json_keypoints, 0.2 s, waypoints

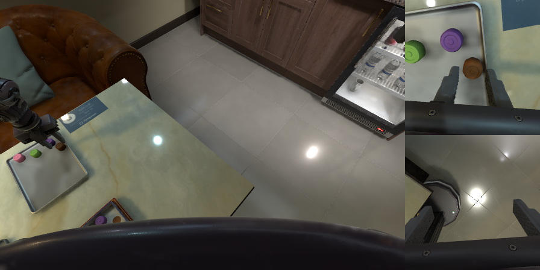R 457 -436 485, 1 0 -100, 0 -100 0, 110. L 492 546 47, 0 0 -100, 50 -86 0, 36. Base. Camera 124 -1 696, 52 -1 -86, -2 -100 0
{"right": {"points": [456.2, -436.0, 604.9, 456.7, -371.4, 484.6, 457.0, -501.4, 485.1]}, "left": {"points": [492.9, 546.8, 167.4, 506.5, 522.3, 47.4, 478.4, 570.7, 47.4]}, "base": [0.0, 0.0, 0.000]}

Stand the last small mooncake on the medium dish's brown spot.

{"right": {"points": [456.3, -436.0, 604.8, 456.8, -371.4, 484.6, 457.0, -501.4, 485.1]}, "left": {"points": [492.1, 546.6, 153.1, 505.2, 524.6, 33.3, 480.1, 567.8, 33.0]}, "base": [-0.1, 0.1, 0.000]}
